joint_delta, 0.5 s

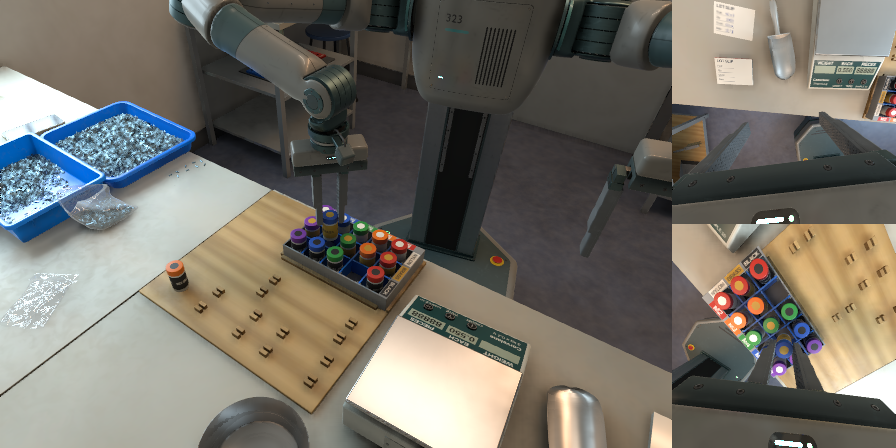R joints 106 39 -110 115 -83 76 42, 541 -180 107, -1 0 -100, 52 -85 0, 30. L joints 106 49 -93 98 -78 97 -130, 609 309 237, 0 0 -100, 0 -100 0, 128. Torso joints 598. Base. Camera 1166 76 689, -69 -27 -67, -36 93 0

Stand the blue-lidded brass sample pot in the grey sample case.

R499499489500494489500470 L501500500499501501500500 B500500500
